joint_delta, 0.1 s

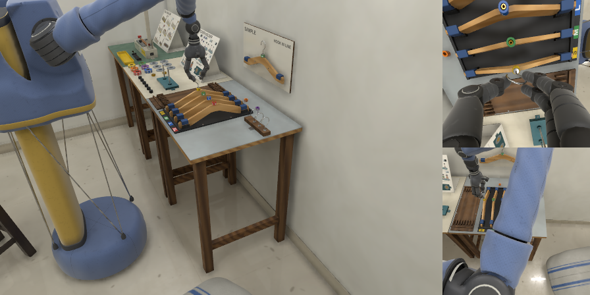R joints 117 16 -123 107 -60 17 10, 715 -1 990, 0 -1 -100, -98 21 0, 20, tips 0 -22 177, 15 20 178, -15 21 178. Torso joints 711. Base. Camera 152 -1672 1651, 32 78 -54, 91 -40 -4

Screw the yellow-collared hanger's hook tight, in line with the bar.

R480510526491471493736501t500500499i500500500m500500500 B500500500
